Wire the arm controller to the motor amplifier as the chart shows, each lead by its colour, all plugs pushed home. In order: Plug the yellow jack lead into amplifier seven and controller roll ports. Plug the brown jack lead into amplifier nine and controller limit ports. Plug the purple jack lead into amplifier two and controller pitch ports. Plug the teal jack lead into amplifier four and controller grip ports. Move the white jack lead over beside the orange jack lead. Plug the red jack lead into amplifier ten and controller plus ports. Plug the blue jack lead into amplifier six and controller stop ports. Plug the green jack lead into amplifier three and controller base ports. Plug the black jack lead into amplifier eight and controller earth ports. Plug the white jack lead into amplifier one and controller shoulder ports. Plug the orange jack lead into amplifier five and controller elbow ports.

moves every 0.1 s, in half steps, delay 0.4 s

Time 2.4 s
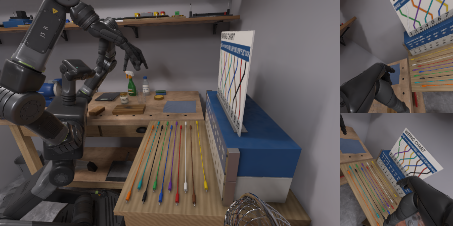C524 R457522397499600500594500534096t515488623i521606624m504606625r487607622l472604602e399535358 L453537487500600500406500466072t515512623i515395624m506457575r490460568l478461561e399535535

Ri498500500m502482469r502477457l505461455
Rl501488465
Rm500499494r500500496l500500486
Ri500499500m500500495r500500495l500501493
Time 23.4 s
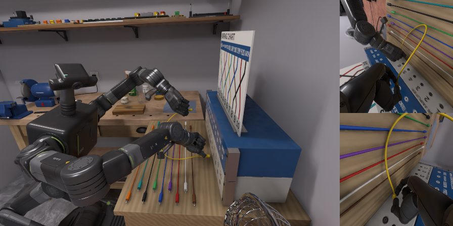C524 R533618404579558481500531595000t518537605i520558609m506545562r490543556l478542551e444579334 L519583444579556526490470595001t517465606i518443609m506455562r490457555l478458550e448556524

hold
R502496499t500506497i501494497
Rt500508496i501493496
Rt500509495i501491496m500500501
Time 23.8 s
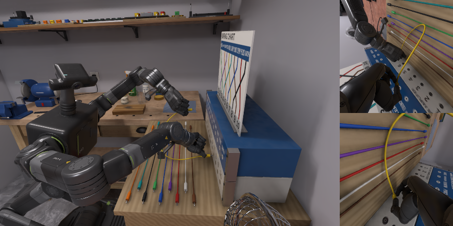C524 R534618404579558481500531595000t518536606i519557608m506545562r490543556l478542551e445579335 L518583444579556526490470595001t517465606i518443609m506455562r490457555l478458550e448556524

Rt500510494i501490494
Rt501512493i502488493
R492498499t501513493
R483498502
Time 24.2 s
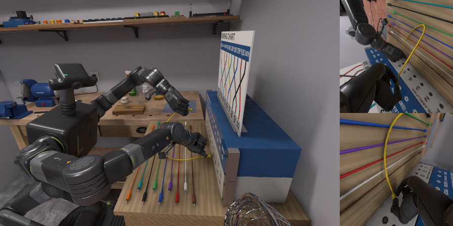C524 R535618404579558481500531595000t518536606i519557608m506545562r490543556l478542551e445579335 L518583444579556526490470595001t517465606i518443609m506455562r490457555l478458550e448556524

R477496501t501511494i502489493e492492491
R479494500t500506497i501492495m500500499e491486492
R486494499t500504498i501494496e495496494
Re499500498
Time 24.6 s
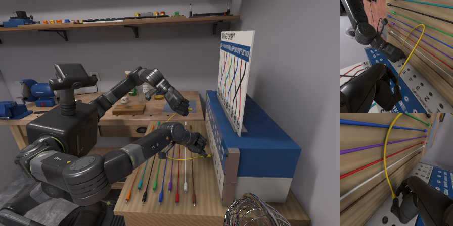C524 R535618404579558481500531595000t518537606i519557609m506545563r490543556l478542551e445579335 L518583444579556526490470595001t517465606i518443609m506455562r490457555l478458550e448556524

R497500500
hold
hold
hold
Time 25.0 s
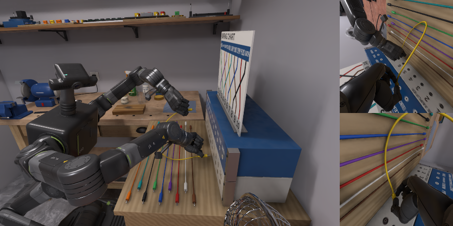C524 R531617404580558481500531595000t518537606i518557609m506545562r490543556l478542551e443577333 L518582444579556526490470595001t517465606i518443609m506455562r490457555l478458550e448556524

R497498500504506499500
R497502500510512496500
R494506500519520494500
R492508499525524492500
R493508498526528493500
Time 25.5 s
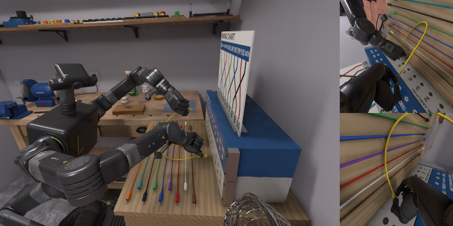C524 R531618404579558481500531595000t518537606i519557609m506545562r490543556l478542551e443577333 L518583444579556526490470595001t517465606i518443609m506455562r490457555l478458550e448556524

R494508500526528493500
R496512501522520494500
R496516501519512494500
R496514498513506497500
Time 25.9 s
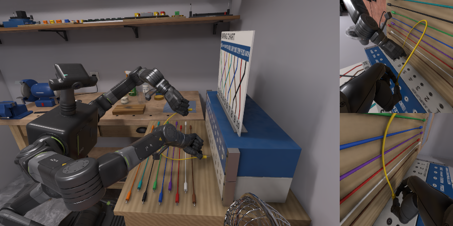C524 R531619404579558478513520597000t518537606i519557609m506545562r490543556l478542551e442579331 L518583444579556526490470595001t517465606i518443609m506455562r490457555l478458550e448556524

R496512498509502498500
hold
hold
R498498501
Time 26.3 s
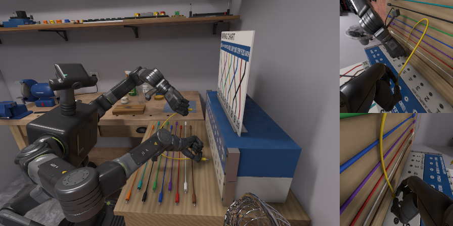C524 R530622404577559476527504596000t518537606i519557609m506545562r490543556l478542551e442585329 L518583444579556526490470595001t517465606i518443609m506455562r490457555l478458550e448556524

hold
hold
Rt500502499i500497498
R498500501t500501500i500499500
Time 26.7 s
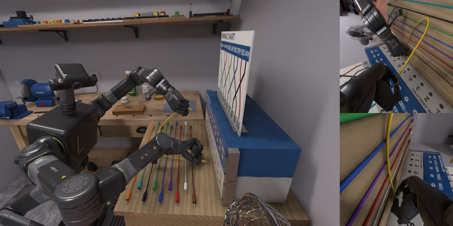C524 R530623403578559477528500596000t518537606i519557609m506545562r490543556l478542551e441588328 L518583444579556526490470595001t517465606i518443609m506455562r490457555l478458550e448556524

Rt500499500i500501500
R497502500t500498500i500502500
R497504500t500497500i500503500
R497504500t500496500i500505500m500499502r500499501l500499501
R498506501t500498500m500499505r500499502
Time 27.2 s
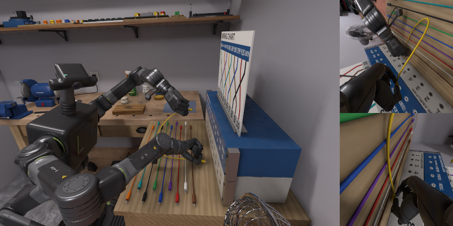C524 R530624403578559477528500596000t518536606i519557609m506545562r490543556l478542551e441588328 L518583444579556526490470595001t517465606i518443609m506455562r490457555l478458550e448556524

R498506501t500499500
R498506501i499501500r500499502l500500501
Rl501500501
Rr500500502l501500501
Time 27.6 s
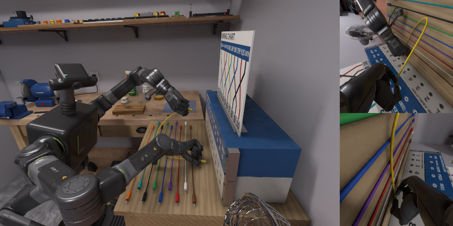C524 R530625403578559477528500596005t518533606i519561608m506545563r490542556l478541551e441589328 L518583444579556526490470595001t517465606i518443609m506455562r490457555l478458550e448556524

R499502498l501500502
Rr500500501
hold
hold
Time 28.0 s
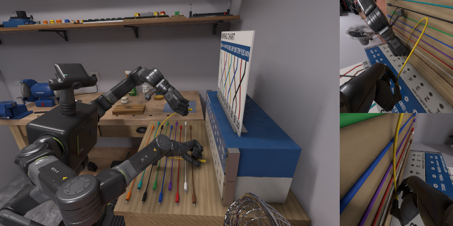C524 R530626404578559477528500596006t517533606i518562608m506544567r490541558l478541552e442590328 L518583444579556526490470595001t517465606i518443609m506455562r490457555l478458550e448556524

Rt500504501i500495500m500499507r500499506l500498506
R497504500
Ri501495500
Rt500498499i500499499r500500502
Rt502505496i502492495m500500499r500500499l501501499
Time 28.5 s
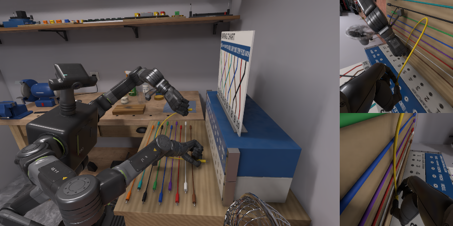C524 R530626403578559477528500596006t517533606i518562608m506544567r490541560l479541554e442590328 L518583444579556526490470595001t517465606i518443609m506455562r490457555l478458550e448556524

Rt502514491i503485490m500500497r500500497l501500497 Li502507495
R499504498t503519488i504481487l501500497 Lt502493497
Rt502518489i503481488m500500497r500500497l501500497
Rm500500497r500500497l501500497
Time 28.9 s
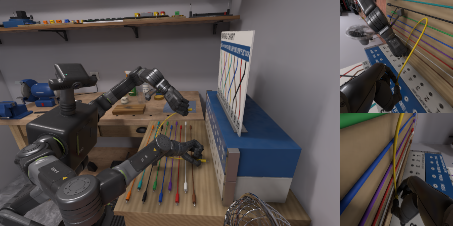C524 R530626404578559477528500596002t517534606i518560608m506543574r490540566l478539560e442590328 L518583444579556526490470595001t517465606i518443609m506455562r490457555l478458550e448556524

Rt502518489m500500497
Rm500500497r500500497l500500498
Ri504480487m500500497l500500498
Rm500500497r500501497
